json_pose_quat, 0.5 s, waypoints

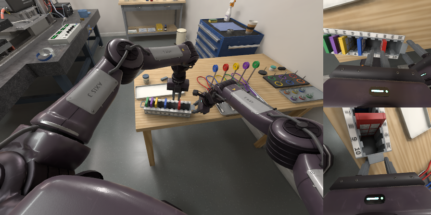R 687 72 56, 22 44 -87, 93 17 32, 43. L 648 184 129, -1 0 -100, 32 -95 -1, 19. Camera 130 34 639, 61 28 -74, 42 -91 0
{"right": {"position": [0.687, 0.072, 0.056], "rotation": [0.051, -0.594, -0.764, -0.247], "gripper": 0.043}, "left": {"position": [0.648, 0.184, 0.129], "rotation": [0.002, -0.987, -0.160, 0.006], "gripper": 0.019}}

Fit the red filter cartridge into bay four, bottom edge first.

{"right": {"position": [0.687, 0.071, 0.056], "rotation": [0.054, -0.592, -0.767, -0.242], "gripper": 0.038}, "left": {"position": [0.657, 0.160, 0.117], "rotation": [-0.002, -0.987, -0.160, 0.000]}}
